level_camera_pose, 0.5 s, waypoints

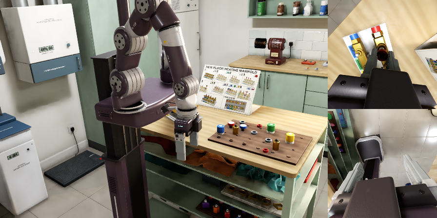R 53 490 855, 0 100 0, -48 0 -88, 94. L 22 588 1981, 0 98 21, 100 0 1, 24. Base. Camera 759, -2 37 93, 100 6 0
R513623464500600500452500412094 L505647745500598521600500501024 B500500500

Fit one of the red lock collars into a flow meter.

R513622464 L505651746500598521600500501000
